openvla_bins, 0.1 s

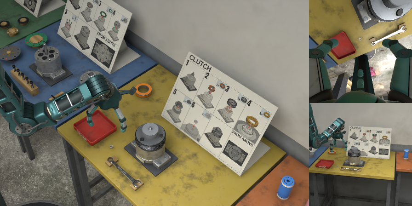R -162 58 1591, 0 69 72, -24 70 -67, 121, tips 0 -69 152, 59 34 152, -59 34 152. Camera 2177, 0 -69 -72

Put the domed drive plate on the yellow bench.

142 128 124 128 135 134 180 128 130 128 126 127 128 130 127 128
